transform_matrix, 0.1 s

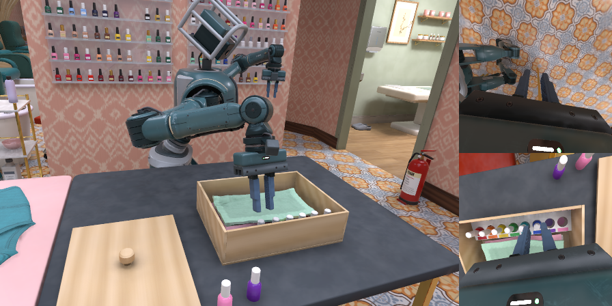R 217 -668 113, 13 -28 -95, -90 -43 0, 22. L 335 264 195, 0 0 -100, 100 0 0, 23. Base. Camera 130 -1252 457, 1 93 -36, 100 1 6
right matrix: 0.407 -0.904 0.131 0.217 -0.860 -0.428 -0.279 -0.668 0.308 0.001 -0.951 0.113; gripper: 0.022
left matrix: 0.002 1.000 0.002 0.335 1.000 -0.002 0.000 0.264 0.000 0.002 -1.000 0.195; gripper: 0.023
base: 0.000 0.000 0.000

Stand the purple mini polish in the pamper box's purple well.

right matrix: 0.404 -0.906 0.129 0.216 -0.861 -0.424 -0.280 -0.675 0.308 0.002 -0.951 0.116
